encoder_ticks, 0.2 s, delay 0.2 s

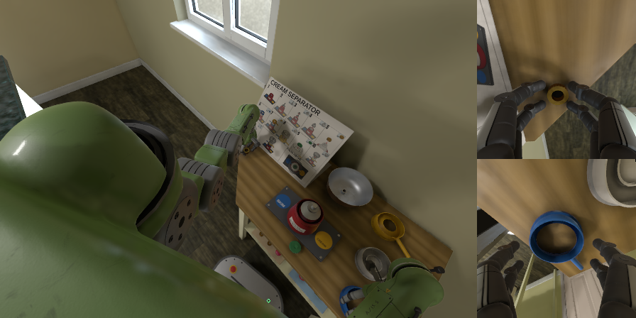R joints 15 -33 40 95 112 143 154, 298 -308 825, -19 -16 -97, 65 -76 0, 115, tips 18 -66 146, 18 65 147, -18 65 147, -18 -65 147. L joints 19 40 16 19 26 -89 -12, 601 381 776, 0 0 -100, -95 32 0, 34, tips 18 25 146, 18 -25 147, -18 -25 146, -18 25 146. Torso joints 754. Base. Camera 90 44 1589, 44 34 -83, 61 -79 0
2221,1673,2507,3134,3318,3672,3805,115,18,-66,146,18,65,147,-18,65,147,-18,-65,147,2268,2498,2229,2266,2344,1039,1911,34,18,25,146,18,-25,147,-18,-25,146,-18,25,146,754,0,0,2048

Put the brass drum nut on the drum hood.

2220,1673,2507,3133,3317,3672,3806,115,18,-65,146,18,66,147,-18,66,147,-18,-66,147,2269,2508,2213,2263,2339,1051,1905,12,18,17,145,18,-16,146,-18,-15,146,-18,16,145,754,0,0,2048
